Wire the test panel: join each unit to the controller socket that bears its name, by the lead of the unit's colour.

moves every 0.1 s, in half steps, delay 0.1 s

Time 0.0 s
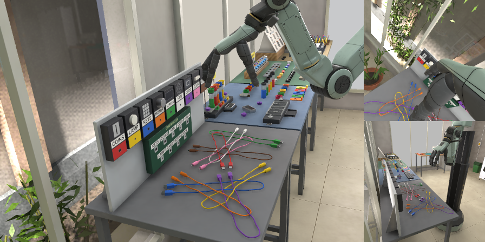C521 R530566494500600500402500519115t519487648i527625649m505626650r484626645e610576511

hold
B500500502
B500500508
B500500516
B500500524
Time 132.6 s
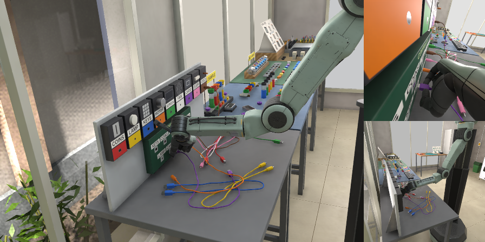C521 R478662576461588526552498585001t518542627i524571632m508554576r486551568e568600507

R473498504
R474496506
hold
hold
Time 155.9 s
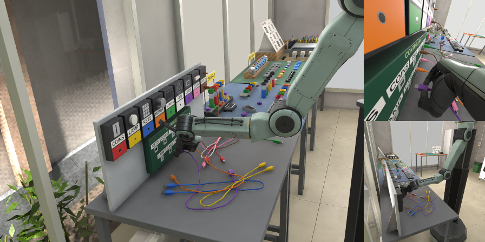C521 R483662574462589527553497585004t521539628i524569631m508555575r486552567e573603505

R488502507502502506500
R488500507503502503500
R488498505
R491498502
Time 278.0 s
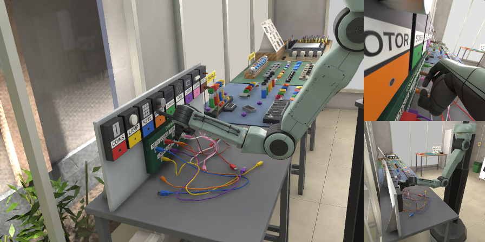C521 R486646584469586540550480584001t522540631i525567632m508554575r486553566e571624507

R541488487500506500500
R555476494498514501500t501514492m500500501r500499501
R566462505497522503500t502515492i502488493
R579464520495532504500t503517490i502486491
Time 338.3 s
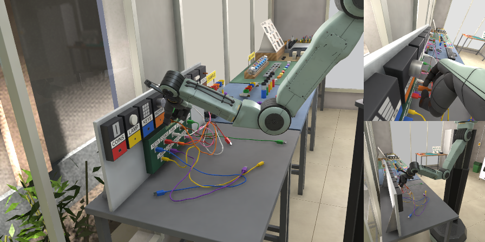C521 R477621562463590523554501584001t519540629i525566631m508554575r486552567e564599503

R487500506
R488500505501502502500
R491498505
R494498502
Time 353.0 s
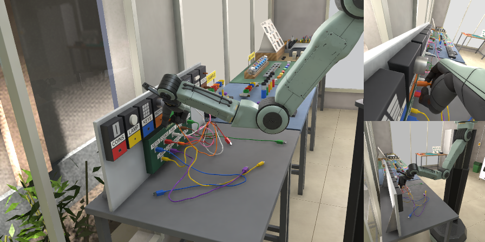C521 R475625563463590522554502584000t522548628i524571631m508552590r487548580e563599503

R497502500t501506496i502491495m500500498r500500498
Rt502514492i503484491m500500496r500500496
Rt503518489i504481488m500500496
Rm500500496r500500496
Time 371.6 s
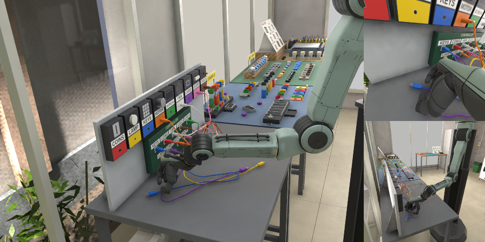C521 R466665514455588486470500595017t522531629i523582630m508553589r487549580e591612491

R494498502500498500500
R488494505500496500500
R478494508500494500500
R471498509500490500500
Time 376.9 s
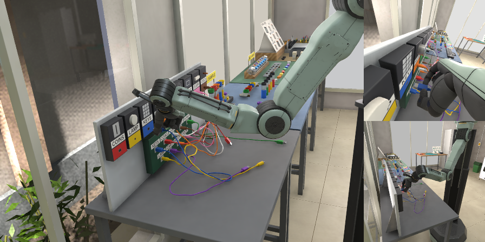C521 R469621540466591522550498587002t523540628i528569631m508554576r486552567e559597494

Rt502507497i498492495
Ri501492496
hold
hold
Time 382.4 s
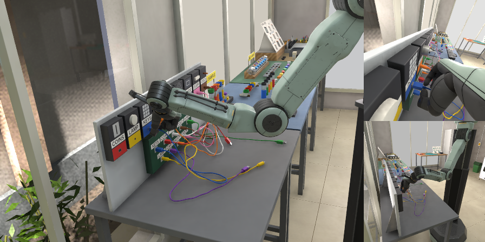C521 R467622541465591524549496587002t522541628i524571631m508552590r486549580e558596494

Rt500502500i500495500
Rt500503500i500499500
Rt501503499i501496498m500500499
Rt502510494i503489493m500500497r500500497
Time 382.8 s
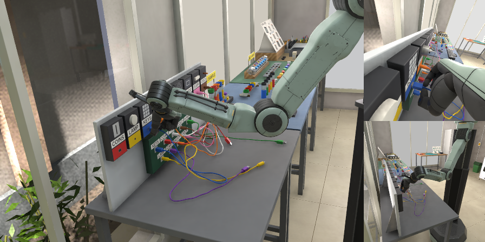C521 R467622541465591524549496587000t522542629i524569631m508552589r486549580e558596494

Rt503517490i504482488m500500496r500500496
Rt503519489i504480487m500500496
Rt502520489i503479487m500500496r500500497
Rt503520489m500500496r500500497
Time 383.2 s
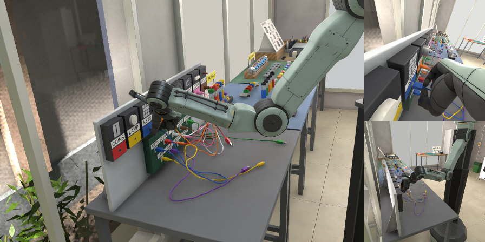C521 R467622541465591524549496587000t522542629i524569631m508553584r486549575e558596494

Rm500500496r500500497
Ri504479486m500500496r500501497
R496500501
R493500501m500500497r500501497
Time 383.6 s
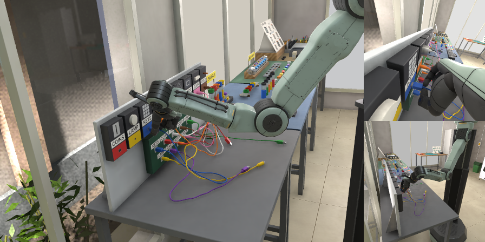C521 R467622541465591524549496587000t522542629i524569632m508553580r486549572e558596494

R491500502
R485500504m500501498r500501497
R478500505
R475498505
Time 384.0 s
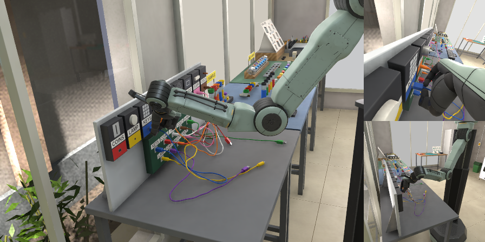C521 R466621541465591524549496587000t520542629i524569632m508554577r486551568e557595494

R475498505
R477500506
R479500507
R479500509
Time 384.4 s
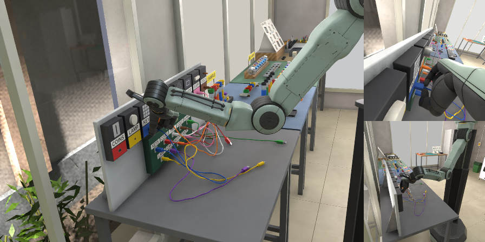C521 R465621542465591524549496587000t520542629i524569632m508554577r486551568e555594494

R479502509
R482506510
R481506508
hold
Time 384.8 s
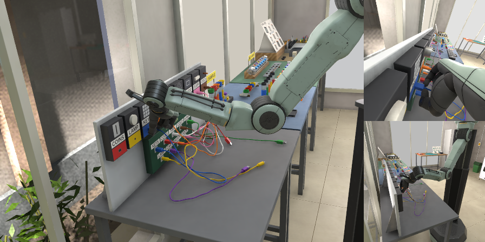C521 R465621542465591524549496587001t519542629i524569632m508554577r486551568e555594494

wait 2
R484504506t505517491i504482489m500501499r500501499
R487504506t504514493i503485491
R493504504t504512494i503487492m500500499
R500506503t504510495i503488494
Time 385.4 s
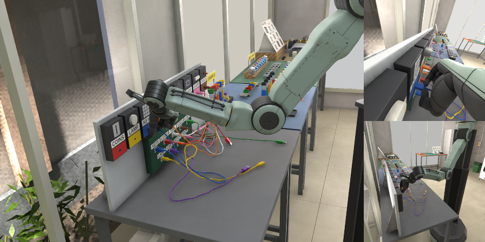C521 R465621542465590524549496587001t520541629i524569632m508554576r486552567e556595494

R503504500t503509495i502489494
R503504500t502509496i501490495
R503502500t502508496i501491495
hold
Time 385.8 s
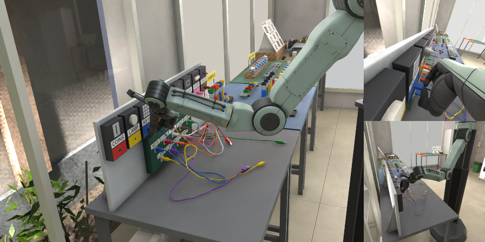C521 R465621541465591524549496587001t521541629i525568632m508554575r486552567e557595494

Rt501508496i501492496
Ri501493496
R501502502t500506497i501495497
Rt500502499i501498499
Rt500499500i500501500
hold
Rt500499500i500502500
Rt500499500i500502500
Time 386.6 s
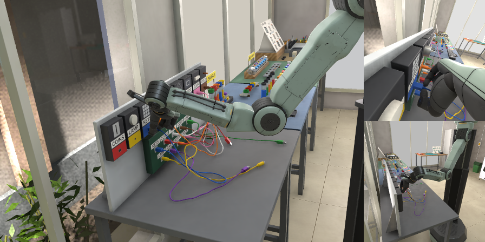C521 R466622542465591524549496587003t522539629i525569631m508554575r486552567e557595494

Rt500496500i500503500
Rt500493500i499508500m500499504r500499504
Rt500491501i498510499m500498508r500497507
Rt501495500m500498509r500497508
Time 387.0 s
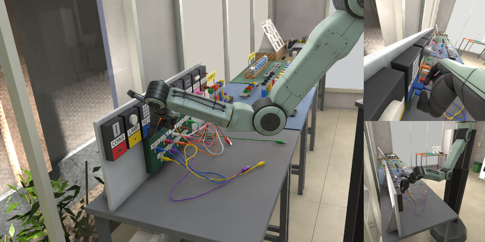C521 R466622542465591524549496587011t522534629i524576631m508553578r486551569e557595494

Rm500500507r500499507
Rt500501499m500501506r500500505
Rr500500503
Rr500500502
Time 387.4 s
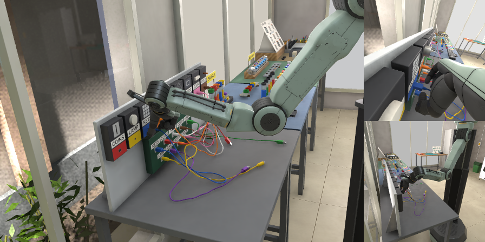C521 R466622542465591524549496587016t522531629i523581630m508553588r486549578e557595494

R502500499m500500501
R505498496
R509492495
R519484492
R531478487
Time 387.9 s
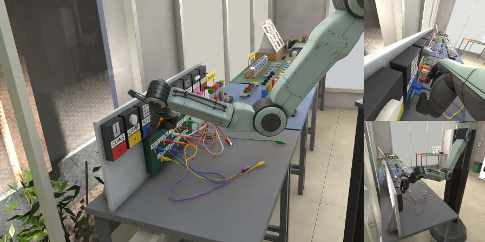C521 R467621541465591524549496587016t522532629i523581630m508553589r486549579e558596494

R545476492500502500500
R561480502500504503500
R575492516501504504500
R588504528501506504500
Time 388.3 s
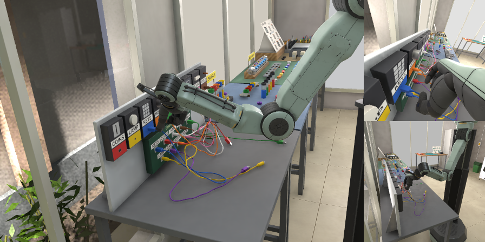C521 R476616539464590524550497587016t522532629i523581630m508553589r486549579e564600493

R593510537499508506500
R593514540499508506500
R589520546500510503500
R584524552501512502500
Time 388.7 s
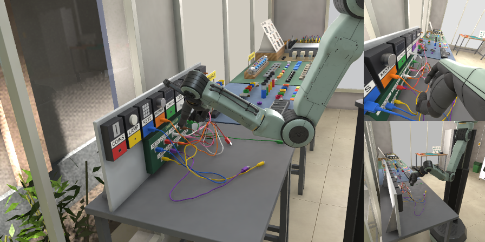C521 R499618548461588526555500584016t522532629i523581630m508553589r486549580e585610495

R580530556500512500500
R577532559502514499500
R575532560502514499500
R575534560502514499500
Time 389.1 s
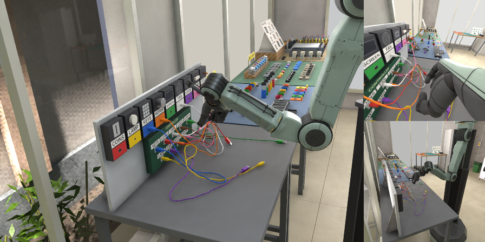C521 R515624560463588529561500579016t522532629i523581630m508553589r486549580e595612496

R577534559502514499500
R575534557502512499500
R567542556500510500500
R559550555500510500500
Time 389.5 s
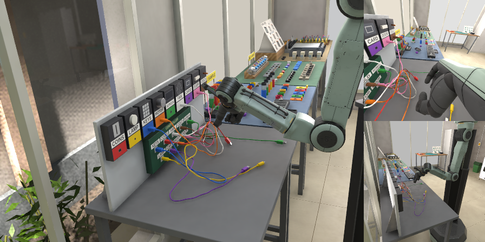C521 R534632574466588532569500572016t522532629i523581630m508553589r486549580e608614495

R549558553502510499500
R539564551502508499500
R535566549503506500500
R531566547503506500500
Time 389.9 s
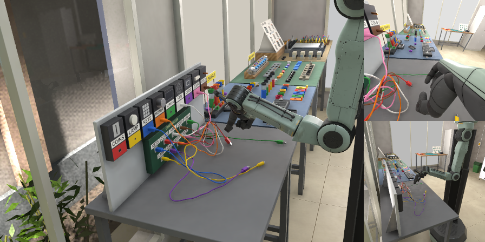C521 R543644585468589534573500568016t522532629i523581630m508553589r486549580e611615495

R523562543502506499500
R512556540
R498546533500502500500
R488536526
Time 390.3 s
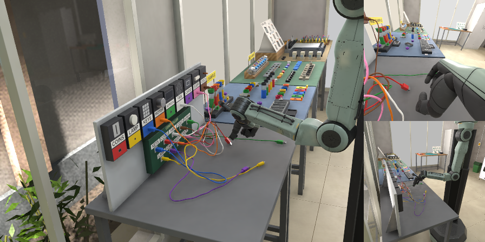C521 R549658595469588535575500566016t522532629i523581630m508553589r486549580e611615496

R486524517
R490514510
hold
hold
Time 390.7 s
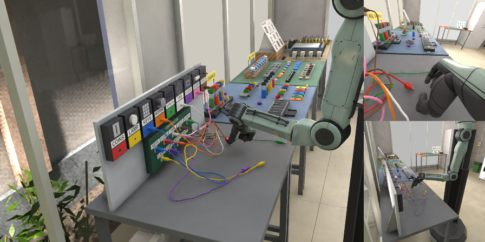C521 R546664599469588536576500565016t522532629i523581630m508553589r486549580e608614499

R500500500
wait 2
R498502504500498500500
R495506509501492502500
R492512519503486503500
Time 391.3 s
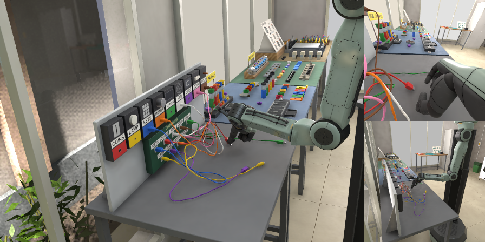C521 R546664600469588535575500566016t522532629i523581630m508553589r486549580e607614499

R490518526504482502500
R487518529504482502500
R484516528503484503500
R482512522501488502500
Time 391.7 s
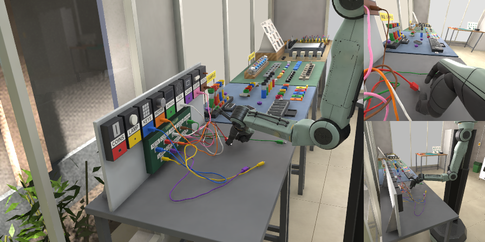C521 R544667605464587533567499575016t522532629i523581630m508553589r486549580e607614500

R483510517
R483508514501496502500
R485508513500496500500
R488504510
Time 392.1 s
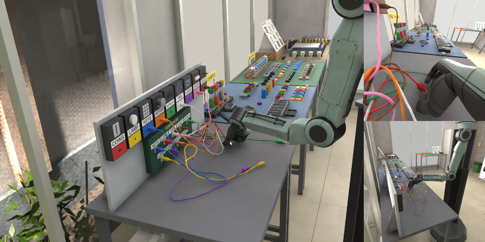C521 R540670609461587531562500579016t522532629i523581630m508553589r486549580e605613503

R492502506
R496502501
hold
hold
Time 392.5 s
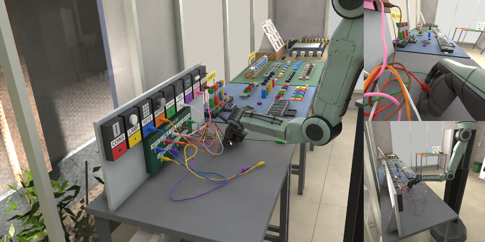C521 R537671611461587531561500579016t522532629i523581630m508553589r486549580e603613505

hold
Rt500503500i500497500
Rt500505500i500495500
hold
Ri501495500
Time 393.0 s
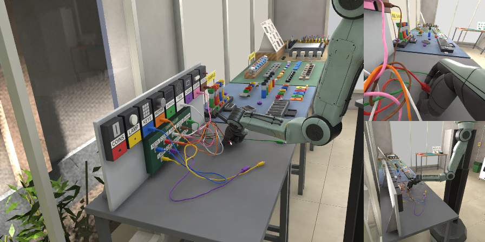C521 R537671611461587531561500579012t522534629i523578630m508553589r486549580e603613505

Ri501495500
Rt500501500i501495500
Rt500502500i500495500
Rt500503500i500495500
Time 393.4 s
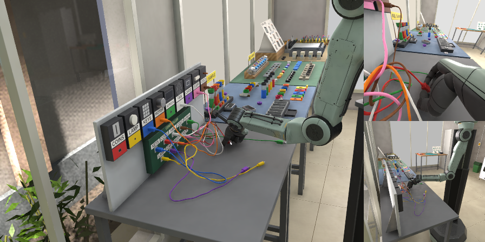C521 R537671611461587531561500579006t522537629i524572631m508553589r486549580e603613505

Rt500499500i500499500
Rt501503498i501497498m500500499r500500499
Rt501507496i501494496m500500496r500500496
Rt501510496i502491495
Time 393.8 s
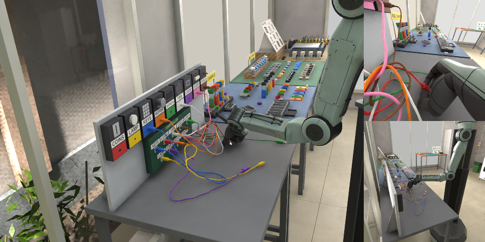C521 R538671611461587531561500579004t523538628i525570630m508553589r486549579e603613505

Rm500500496r500500496
Rt501509497i502490496m500500496r500500497
Rm500500496r500500497
Rt500509496i501490495m500500496r500501497
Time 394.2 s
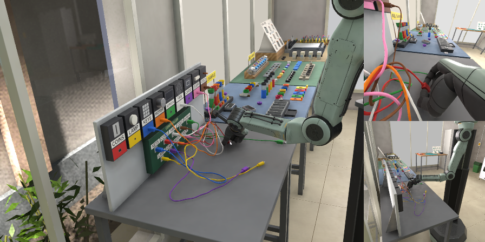C521 R537671611461587531561500579002t523539628i525569631m508553583r486549574e603613505

Rm500500496r500501497
hold
Rm500501497r500501497
R502498499
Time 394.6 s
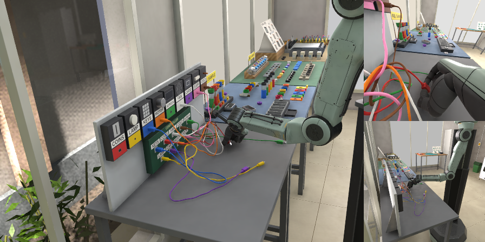C521 R537671611461587531561500579002t522539628i524569631m508553578r486550571e603613505

R506494498
R514490491499504498500m500500499r500501499
R520488483499508498500
R527486476499514498500
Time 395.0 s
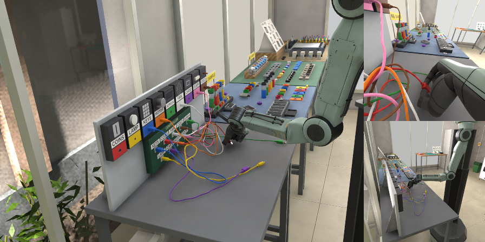C521 R540669609462587531563500578003t522539628i524569631m508554576r486551568e605613503

R533486465497522497500
R534488456495526497500
R530492452496530498500
R521496447497532497500
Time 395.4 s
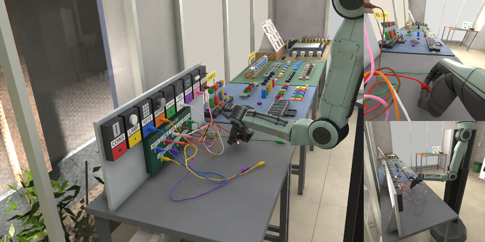C521 R547666601469588535575500566003t522539628i524569631m508554576r486552568e607614499

R508498437497530497500
R495500431496530498500
R488502429496530498500
R484502430497528497500
